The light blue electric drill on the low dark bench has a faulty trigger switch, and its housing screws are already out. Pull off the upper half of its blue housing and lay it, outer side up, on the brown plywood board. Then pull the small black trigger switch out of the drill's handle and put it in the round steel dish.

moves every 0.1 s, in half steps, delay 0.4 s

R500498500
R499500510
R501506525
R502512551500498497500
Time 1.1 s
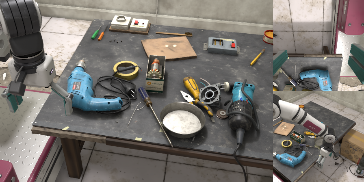C542 R442637387499600500402499518120e404532454

R504518575500494497500
R505522592500492500500
R506524599501490501500
R505524600500490500500
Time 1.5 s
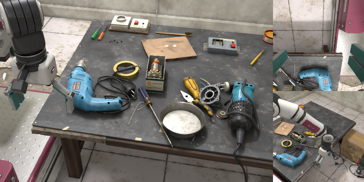C542 R442638393500600500401500517120e404529456

R505524600500492500500
R505524600501492501500
R506526599501490501500
R506526599500490500500
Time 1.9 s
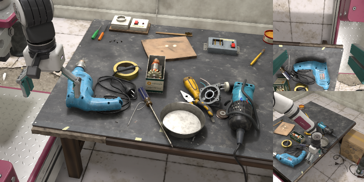C542 R443644414500600500401500510120e406521465

R505528600500490500500
R505530597501492501500
R506532596501492501500
R506534596501492499500
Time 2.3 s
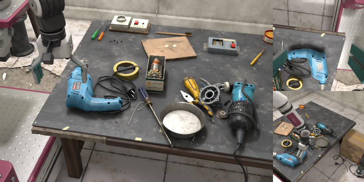C542 R444650436500600499400500503120e409516473

R505538595501490499500
R503542588500492500500
R504548581501492501500
R504546558
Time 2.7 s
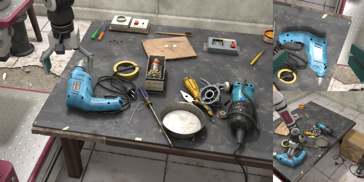C542 R445657455500600500400500498120e414516478

R501538531500498500500
R500522511
hold
hold
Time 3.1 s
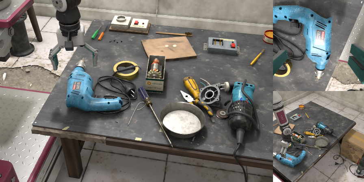C542 R445668474500600500400500492120e426522485

hold
hold
hold
R499494499
hold
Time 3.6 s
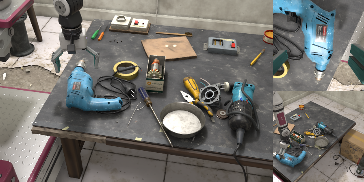C542 R446671475500600500400500491120e428524486

hold
R499500499
R498510496
R495524493501498499500
R495546493
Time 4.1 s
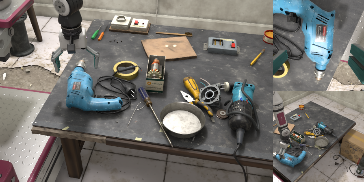C542 R445671475500600500400500491120e428524486

R497560494
R497560497
R499550499
R499534499
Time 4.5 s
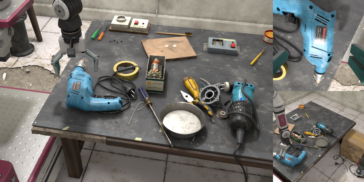C542 R445675474500600500400500491120e429526484

R500520500
R500508500
hold
R499498499
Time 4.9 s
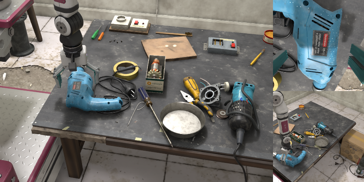C542 R445689474500600500400500490120e436540478

R499498499500500500460
R499498499500500500460
R500496500500500500460
R500496500500500500460
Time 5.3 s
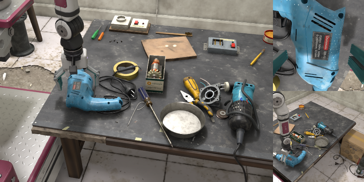C542 R445690474500600500400500490120e436541478

R497498500500500500490
R497498500500500500490
R499498499501500501490
R500498500
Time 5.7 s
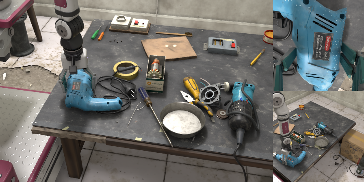C542 R445690474501600500400501490090e436541478

hold
hold
hold
R497498500499500501500
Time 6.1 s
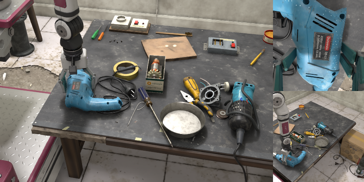C542 R445690474501600501400501490090e436541478

R497498500
hold
hold
R497494500
R497490500
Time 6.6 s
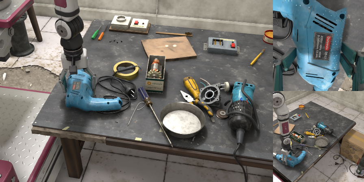C542 R445690474501600500400501491090e436541478

R497480500
R499468499
R499458499
R501452499
R500452500
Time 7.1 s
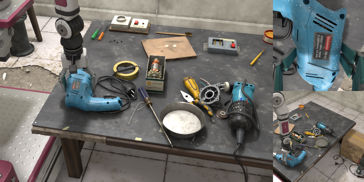C542 R445688474500600500400500491090e436539479

R499458499
R499474499
hold
hold
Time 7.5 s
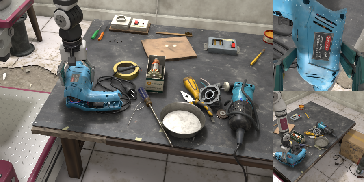C542 R445680474500600500400500491090e433533481

hold
R507482507
R521468519
R543466542500496500500
R565474563500492500500e527488571
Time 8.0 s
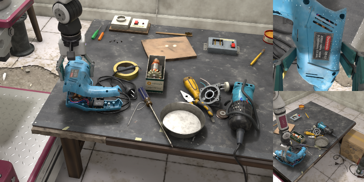C542 R445676474500600500400500491090e430529482

R576482574500488500500e535498579
R579490576500486500500e535508574
R579496576501486499500e534514567
R581496578501486499500
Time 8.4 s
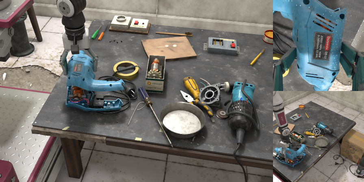C542 R451671481500600500401500489090e432524492

R579496576501486499500
R579496579501486499500
R581496578500486497500
R579496576500486497500
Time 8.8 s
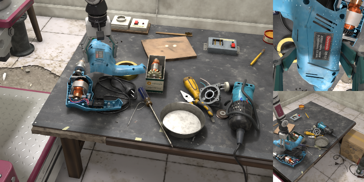C542 R466670496499600500402500480090e438526505

R579496576501486499500
R579496576500486500500
R579498576499486499500
R579502576500486497500
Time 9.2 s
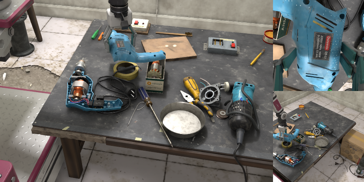C542 R486670515500600500405500468090e444532521

R576516574501486499500
R570534568501488499500
R554560553501492499500
R535578535
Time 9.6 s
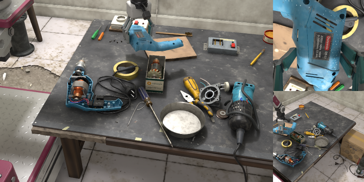C542 R503671532499600500409499459090e449541532

R516576515
R506564503
R500544497
R497528497500500497500
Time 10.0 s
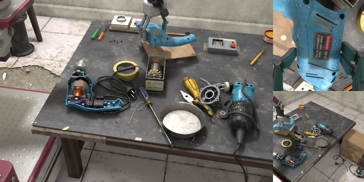C542 R516681546499600500412499452090e456560538

R500510497
R499504499500500500522
hold
hold
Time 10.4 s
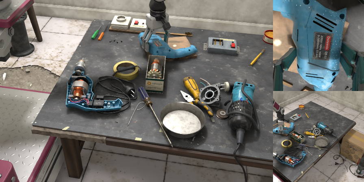C542 R518694548500600500412500452090e458569538

hold
hold
hold
hold
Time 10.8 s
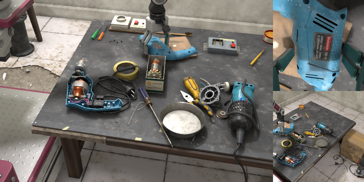C542 R518696547500600500412500452110e458570538

hold
hold
R497494500
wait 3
R499478499
R499456499e493466502
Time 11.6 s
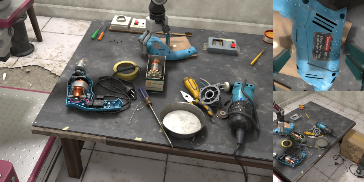C542 R518696547500600500412500452112e458570539

R498426496500504500500e486442506
R495408493500508500500
R489412482500518500500
R480432468500530500500
R474452457501536501500
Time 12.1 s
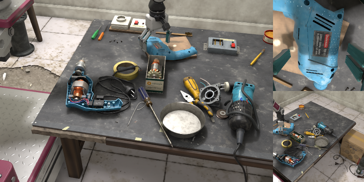C542 R518690547500600500412500452112e456563539

R471466452501538501495
R468476449500538500500
R467484447500536500491
R467490447500536500500
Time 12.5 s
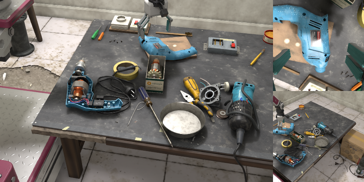C542 R516675543501600500407501464112e453551538

R467494445499536501495
R467496445500536503500
R467496445501536501495
R465496443500536500500
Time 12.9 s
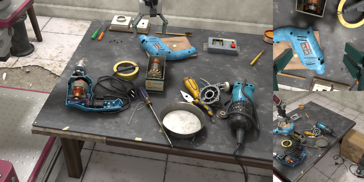C542 R508670531501600500400501495102e449541533

R465496446500536500495
R468496446500536500500
R467496445500536500496
R465496446500536500500
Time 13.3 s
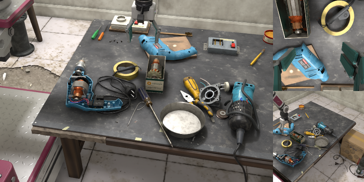C542 R502670519500600500403500523092e448538528

R465496443500538500495
R467496445500538500500
R467496445500536500495e495494482
R465496446500536500500
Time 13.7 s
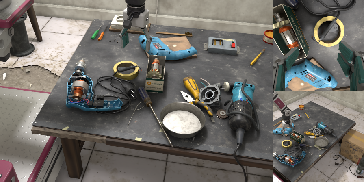C542 R496670509500600500411500545082e447536524

R465496443500536500500
R467496445500536500497
R467496445500538500500
R465496446500536500500
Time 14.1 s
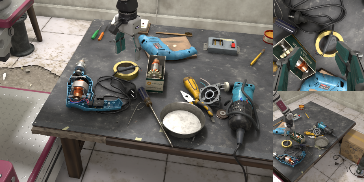C542 R488669496501600500429500571072e445534517

R465498446500536500500
R468498446500536500500
R467498445501536501500
R465498443501536501500
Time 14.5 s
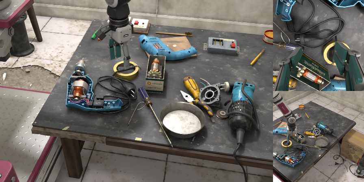C542 R481669483501600500452500588069e444533511

R467500445500536500500
R465504443500536500500
R464510445500532500500
R473516456500522500500
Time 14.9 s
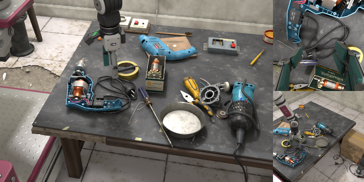C542 R475670473500600500474500597069e443533506

R483518471
R492510488500502500500
R496502496
hold
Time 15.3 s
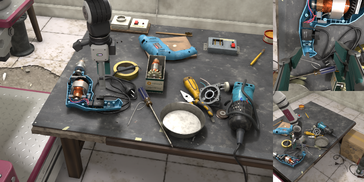C542 R468671461500600500500500600069e442534498

hold
R500508500
R503520500
R504536498499502501500
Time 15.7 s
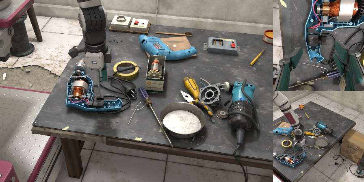C542 R466674457500600500505500600069e442537494

R503546497
R500548500
R499538499500500497500
R500526500
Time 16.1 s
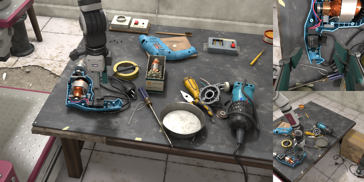C542 R467677457500600500505500600069e443539493

R500514497
R500506500
R499502499
hold
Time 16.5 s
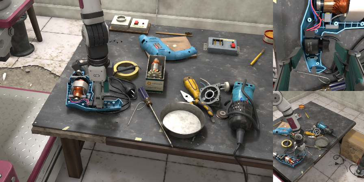C542 R467688457500600500506500600069e446548490

hold
R500496500500500500481
hold
hold
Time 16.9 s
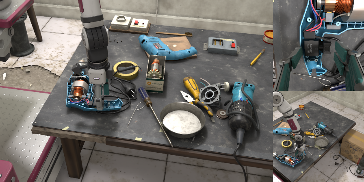C542 R467690457500600500506500600069e446549489

hold
hold
hold
R497494503
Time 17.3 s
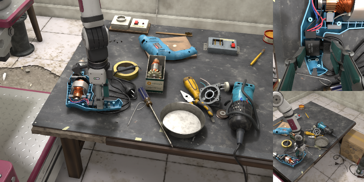C542 R467689456500600499506501600052e446549489

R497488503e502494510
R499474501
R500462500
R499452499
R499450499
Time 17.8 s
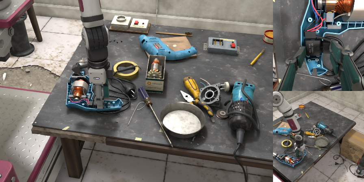C542 R467689457500600499506501600052e446548489

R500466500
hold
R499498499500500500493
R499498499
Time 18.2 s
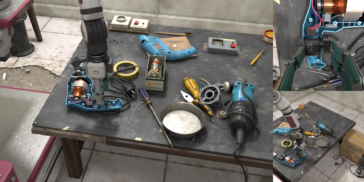C542 R467681457500600500506500600056e444541493

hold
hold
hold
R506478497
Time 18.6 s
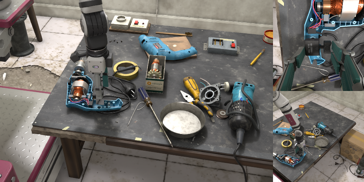C542 R467678457500600500506500600056e444540494

R517462494
R548458487500506497500
R578464477497514494500
R598474471497518492496
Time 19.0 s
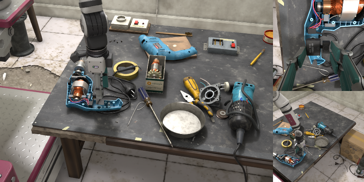C542 R467678457500600500506500600051e444540494

R602488469497520489509
R608494466495522487500
R606496468495522487500
R606496468497522486500
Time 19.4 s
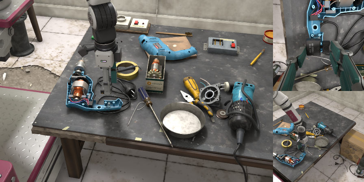C542 R480670454503600498513501599051e446541499

R606500468497522486500
R605512466497522486500
R596528467497520486500
R577552473498514487500
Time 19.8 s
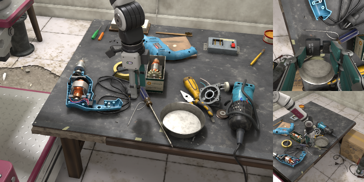C542 R503669447510599495529502596052e452554500

R554570480500508492500
R531572488
R515564490
R507544493
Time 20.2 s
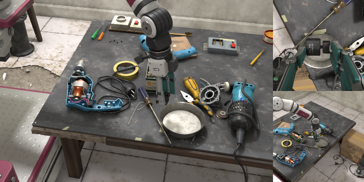C542 R525674441517598491543501590052e455575495

R501530496
R500512497
hold
R497500497
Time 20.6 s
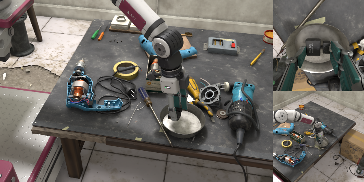C542 R531689439518598490545500589052e453594489

hold
hold
hold
R499500499500500500513
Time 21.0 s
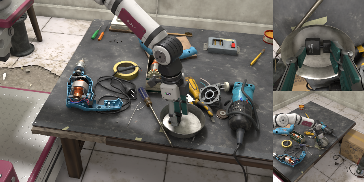C542 R532692439519598490545500589052e453596489

hold
hold
hold
R500488500
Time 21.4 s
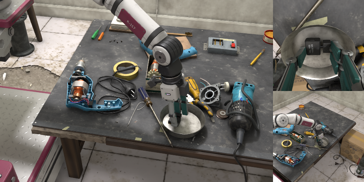C542 R532692439519598490545500589052e453597488

R499474501
R500452500
R499428499
R500410500500500500527e509428522
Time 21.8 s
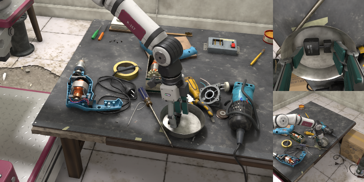C542 R532692438519598490545500589065e453597488

R499404501
R497406500500500500540
R497410500500500500524
R497428500500500500511
